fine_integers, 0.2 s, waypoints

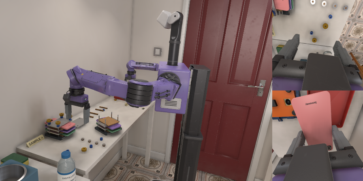R 383 -587 98, 0 -1 -100, 100 -9 0, 74. L 490 360 168, 0 0 -100, -96 27 0, 93. Base. Camera 123 1192 566, 11 -96 -27, -99 -13 6
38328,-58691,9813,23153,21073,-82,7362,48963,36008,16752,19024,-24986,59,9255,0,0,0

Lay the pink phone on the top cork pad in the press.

38406,-50438,10599,21802,22621,8,6559,48955,36034,16743,19025,-24988,73,9255,-17,0,3
